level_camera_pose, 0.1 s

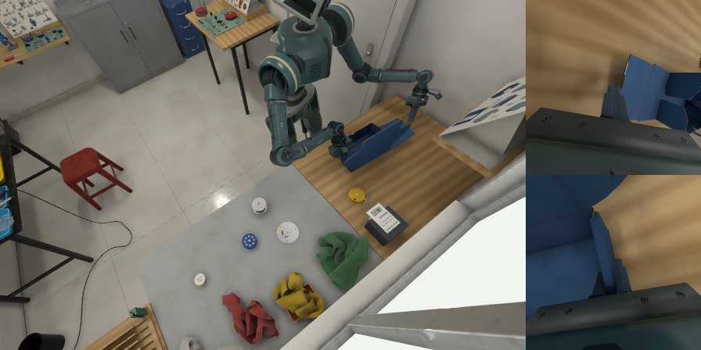R 298 1091 699, 30 90 -31, -89 14 -43, 9. L 657 1038 900, -14 86 -50, -82 -38 -43, 0. Base. Camera 1116, -9 86 51, 99 11 0
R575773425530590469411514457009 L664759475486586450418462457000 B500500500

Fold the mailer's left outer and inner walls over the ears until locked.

R575773425530590469411515457004 L665760476485585450419460457000
